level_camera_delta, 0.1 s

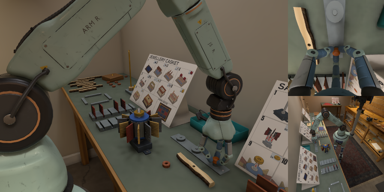R 216 425 555, 0 100 0, 100 0 -6, 15, tips 0 -15 146, 14 8 147, -14 8 147. Base. Camera 455, -1 34 94, 100 3 0

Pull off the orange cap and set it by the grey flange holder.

R500503500500500500485t500505498i492497497m511495495 B500500500
